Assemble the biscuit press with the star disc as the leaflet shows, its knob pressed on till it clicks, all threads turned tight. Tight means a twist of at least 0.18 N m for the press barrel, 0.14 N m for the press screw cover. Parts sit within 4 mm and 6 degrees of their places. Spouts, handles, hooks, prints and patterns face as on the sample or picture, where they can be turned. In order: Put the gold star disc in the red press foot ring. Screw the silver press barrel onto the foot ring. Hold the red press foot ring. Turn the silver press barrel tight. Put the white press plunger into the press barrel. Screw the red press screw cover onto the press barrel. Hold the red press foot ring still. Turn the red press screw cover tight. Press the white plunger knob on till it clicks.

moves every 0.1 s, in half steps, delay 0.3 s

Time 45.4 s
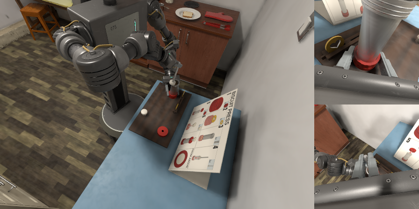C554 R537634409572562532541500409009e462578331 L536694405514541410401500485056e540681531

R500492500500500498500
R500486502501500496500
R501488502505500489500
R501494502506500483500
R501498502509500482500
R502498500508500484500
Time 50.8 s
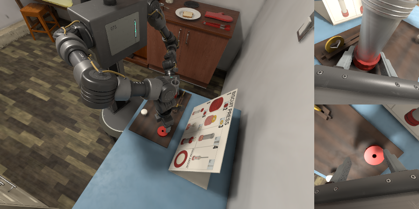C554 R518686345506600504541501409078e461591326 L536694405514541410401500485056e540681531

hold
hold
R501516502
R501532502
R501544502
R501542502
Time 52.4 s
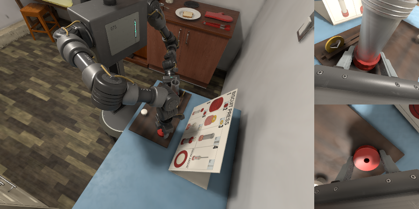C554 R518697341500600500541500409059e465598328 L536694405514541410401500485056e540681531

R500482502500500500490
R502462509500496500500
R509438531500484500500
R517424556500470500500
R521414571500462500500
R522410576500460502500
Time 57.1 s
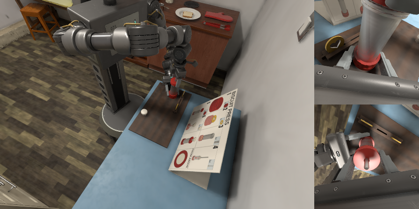C554 R536666408500600500515500401059e492577370 L536694405514541410401500485056e540681532

R500502502500622500500e500500500
R500502502500622500500
R500502502502622500500e502504500
R500502502502622500500e500504498
R500502502500622500500e500496502
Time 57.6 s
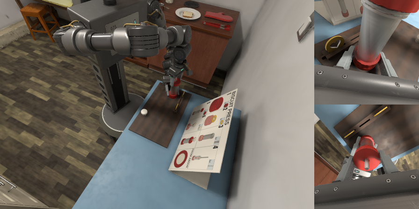C554 R536667408500600500422500437059e492577370 L536694405514540410401500485056e540681532

R500502502500622500500e500498502
R501502502502622500500e500500500
R502502500502622500500e500500500
R502502500500622500500e500504498
R501502502500622500500e500504498
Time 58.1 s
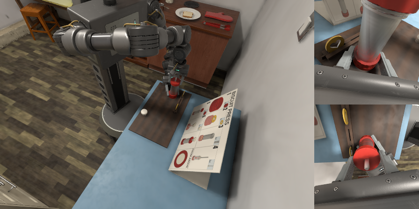C554 R536667408500600500406500535059e492577370 L536694406514540410401500485056e540681532

R502502500500616500511e500504498
R502502500500578500500
R500502500500534498500
R500500500
R498498500500492500500
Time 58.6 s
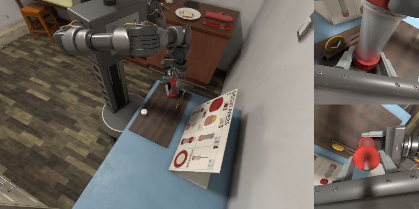C554 R536667408500600500481500598059e492577370 L536694406514541410401500485056e540681532

R500498500500452500500
R500500500500410500500e497476512
R500500500500384500500
R498500500500380500500
R500500500500378500500e496470517
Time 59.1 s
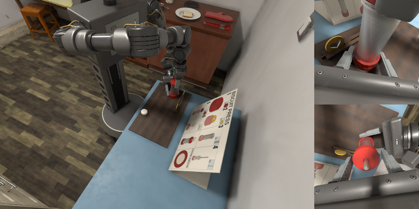C554 R536667409500600500485500599070e492577370 L536694405514541410401500485056e540681531

R500500500500378500500
R500498500500378500500
R500500500502378500500e495472519
R500498500502378500500
R498500500500378500500e497484512
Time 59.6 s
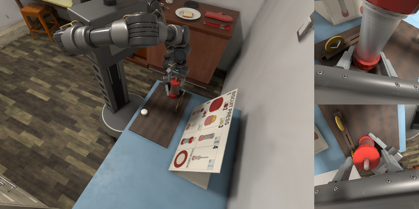C554 R536667409500600500409500540070e491570374 L536694405514541410401500485056e540681531

R498500500500378498500e500496502
R500500498500376498500e500502498
R500500498500378500500e500502498
R500498500500378500500e502504500
R500500500500378500500
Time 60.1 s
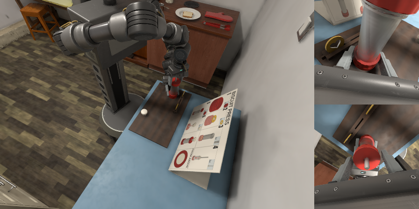C554 R536667409499600500419500442070e490566377 L536694405514541410401500485056e540681531

R500500500500376500500e500500500
R500500500500378500500
R500500502502378500500e500502498
R500500500500378500500e499500498
R500500502502378500500e500504494
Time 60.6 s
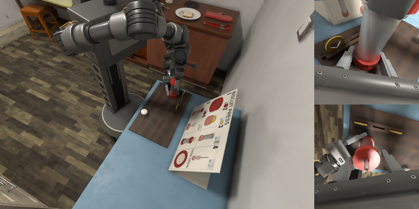C554 R536667408499600500509500400070e490565378 L536694405514541410401500485056e540681531

R500500498500378500500e499502498
R500500498500376500500e499502496
R498500500500378500500e498498500
R500498500500378500500e499498498
R500500500500378500500
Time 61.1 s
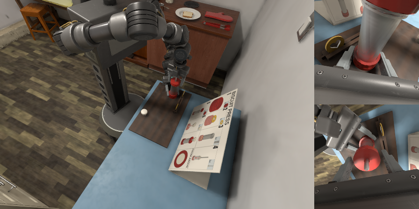C554 R536667409499600500591500457070e490566378 L536694405514541410401500485056e540681531

R500500500500386500500
R500500500500424500500
hold
hold
R500500500500500500500
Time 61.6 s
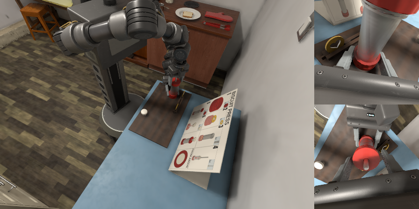C554 R536667408500600500584500555070e490564379 L536694405514541410401500485056e540681531

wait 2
R498500500500500500460
R498500500500500500460
R500500500500500500460
R500498500500500500460
R500500500500500500490
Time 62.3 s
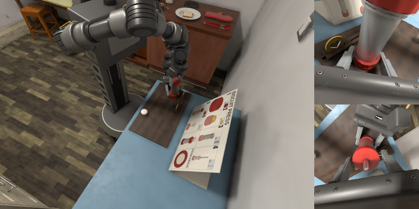C554 R536667409500600500575500567070e490563380 L536694405514541410401500485056e540681531

R500500500500500500490
R500500500500526500490
R500500500500570500500
R500500500500604500500
R500500500500620498500
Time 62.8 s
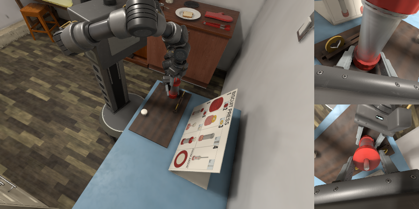C554 R536667409500600499575500566058e490563380 L536694405514541410401500485056e540681531

R500500500500622498500
R500500500500624500500
R500500500500622500500
R500500500500622500500
R500500500500622500500
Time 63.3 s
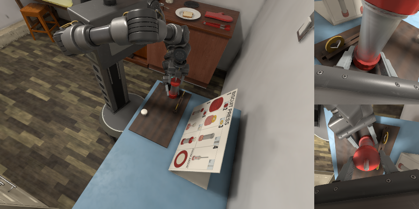C554 R536667409500600500598500483058e491569375 L536694405514541410401500485056e540681532

R500500500500622500500
R500500500500622500500e502520490
R500500500500624500500e501508496
R500500502500624500500e500502498
R500500502498624500500e500500500
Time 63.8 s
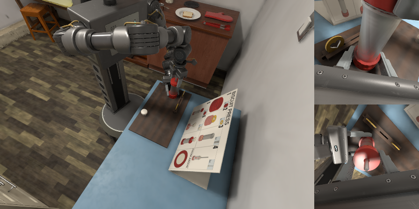C554 R536667408499600500535500406058e492577371 L536694405514541410401500485056e540681532

R500500502500622500500e500500500
R500500502500622500500e500502500
R500500500500622500500e500504498
R500500500500622500500e500502498
R500500500500622500500e500496502
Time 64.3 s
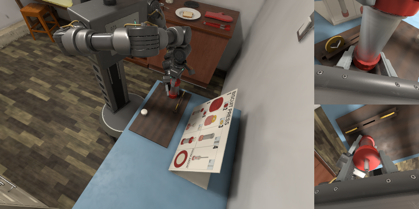C554 R536667408500600500437500423058e492578370 L536694405514541410401500485056e540681532

R500500502500622500500e500500500
R500500502500622500500e500498502
R500500500500620500500e500504498
R500500500500622500500e500500500
R500500500500624500500e500504498
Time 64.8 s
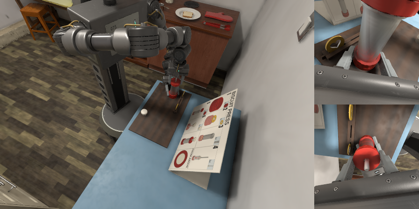C554 R536668408500600500401500516058e492578370 L536694406514540410401500485056e540681532

R500500500500622500500e500500500
R500500500500624500500e500504498
R500500500502598500511
R500500500502554500500
hold
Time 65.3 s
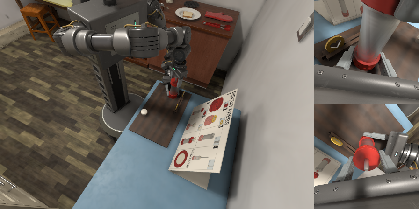C554 R536668408500600500462500593058e492578370 L536694405514541410401500485056e540681532

R500500500500502500500
R500500500500474500500
R500500500500430500500
R498500500500394500500e495470511
R498498500500380500500
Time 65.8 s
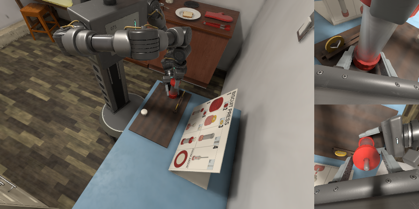C554 R536668409500600501495499600069e493580369 L536694405514541410401500485056e540681532

R500498500500378498500
R500500500500378498500
R500500500500376500500e495468519
R500500500500378500500
R500498500500380500500
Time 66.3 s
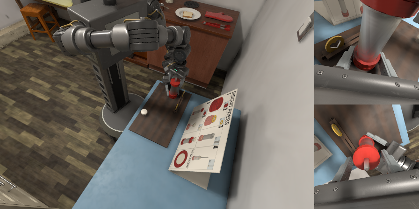C554 R536668409500600501419500558069e492574371 L536694405514541410401500485056e540681531

R498500500500378500500
R498500500500376500500
R500500500500376500500e498490508
R500500500502378500500e500500500
R500500500502378500500e500506494
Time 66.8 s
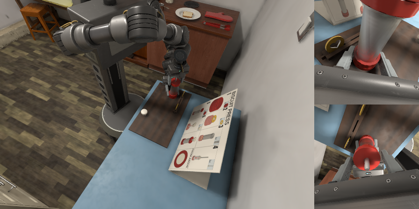C554 R536668409499600500408499460069e491567376 L536694405514541410401500485056e540681531

R500500498500378498500e499502496
R500500500500378498500e500498500
R500498500500376500500e500500500
R500500500500376500500
R500500500500376500500e500500500
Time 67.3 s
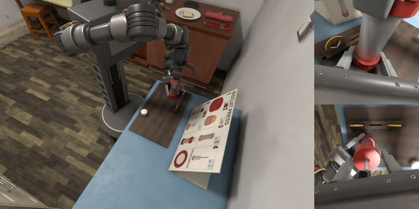C554 R536668408500600500488500401069e491566377 L536694405514541410401500485056e540681532

R500500500500380500500e500500500
R500498500500378500500e500502498
R500500500500378500500e499500498
R500500500500376500500e499502496
R500500500502376500500e500502498
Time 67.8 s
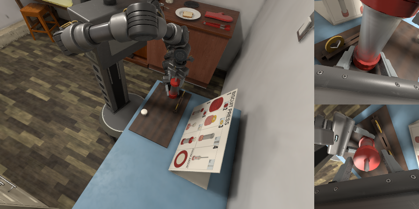C554 R536668409500600500579500439069e491566377 L536694405514541410401500485056e540681531

R500500500500378500500e499500498
R500500500500378500500
R498500500500402500500
R500498500500448500500
R500500500500484500500
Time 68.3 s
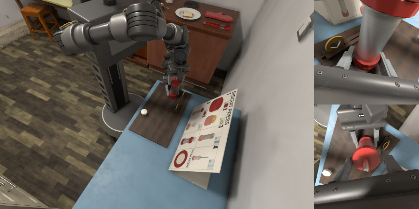C554 R536668409500600500593500538069e490566377 L536694405514541410401500485056e540681531

hold
hold
R498500500500500500460
R498500500500500500460
R500498500500500500460
R500498500500502500460
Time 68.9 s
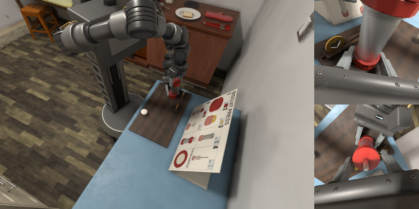C554 R536668408500600500575500567069e490564379 L536694405514541410401500485056e540681531

R500498500500500500490
R500498500500500500490
R500498500500506500490
R500500500500540500500
R500500502500578500500
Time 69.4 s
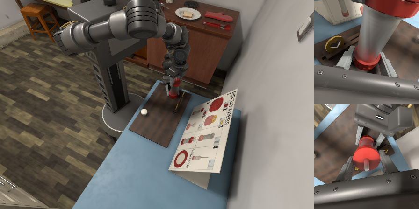C554 R536668408500600500575500566059e490564379 L536694405514541410401500485056e540681531

R500500500500602500500
R500500500500606500500
R500500500500606500500
R500500500500606498500
R500500500500606500500
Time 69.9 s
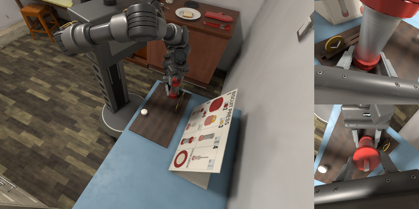C554 R536668408500600499595500530059e491567377 L536694405514541410401500485056e540681532

R500500500500606500500
R500500500500606500500
R500500502500606500500
R500500500500604500500
R500500500500604500500e501510494
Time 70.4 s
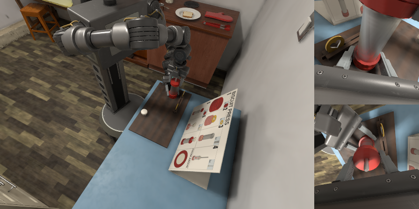C554 R536668408499600500582500443059e492574372 L536694405514541410401500485056e540681531

R500500500500596500500
R500500502500588500500e500504498
R500500502500574500500e500496502
R500500500500558500500
R500500500500544500500
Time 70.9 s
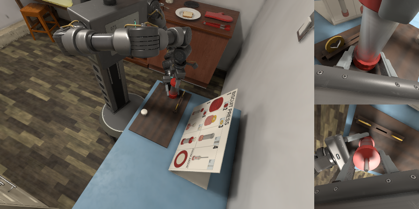C554 R536668408499600500510500400059e493578370 L536694405514541410401500485056e540680531

R500500500500536500500
R500500500500530500500
R500500500500530500500e500500500
R500500500500530500500e499492504
R500500500500530500500e498484508
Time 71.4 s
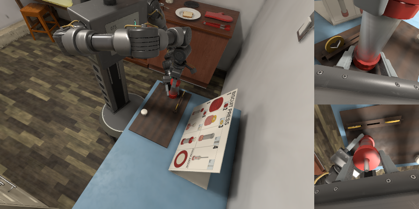C554 R536668408499600500463500407059e493579370 L536694405513541410401500486056e540680532

R500500500500528500500
R500500500500530500500
R500500500500496500500 L500500500500498500500
hold
hold
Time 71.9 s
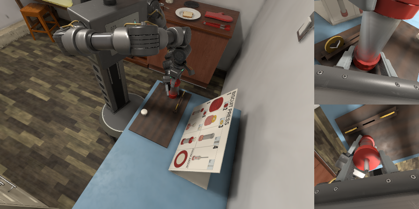C554 R536668409499600500443500418059e492577370 L536694405512541409401500487056e541680532

hold
hold
R500500500500498500514
hold
hold
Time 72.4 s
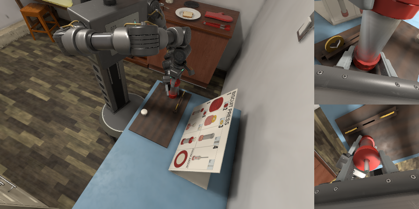C554 R536668409500600500444500417058e492577370 L536694406513541410401500486056e540681532

hold
hold
hold
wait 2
R498494500
R498478500
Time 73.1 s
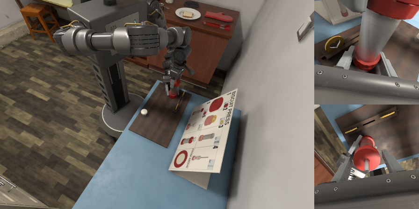C554 R536668409500600500445500417072e492577370 L536694406513541410401500486056e541680532

R494466499500496498500
R483468494501490494500
R466478489501482488500
R445486480503472480500
R428490475503460474500
R413494469504452468500
